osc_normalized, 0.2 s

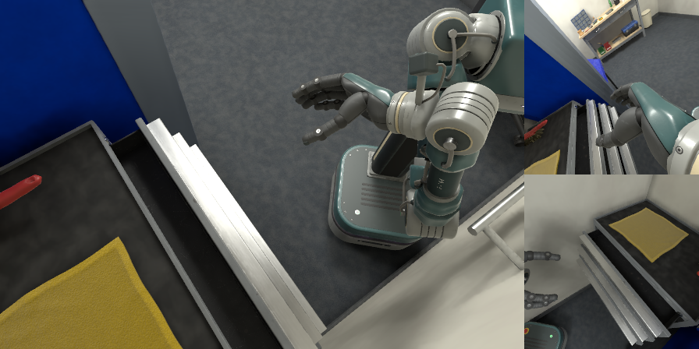R 301 -400 471, 32 -83 -46, -95 -25 -21, 82, tips 15 -2 124, 21 95 126, 4 96 125, -12 96 122, -28 97 106. Camera 631 -414 962, -40 -7 -91, -17 98 0

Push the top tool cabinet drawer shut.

[0.064, -0.023, -0.129, -0.028, 0.163, 0.138, -0.29, 0.001, 0.060, -0.001, 0.000, -0.051, -0.001, 0.000, -0.058, 0.000, 0.000, -0.058, 0.000, 0.006, -0.030, 0.016]
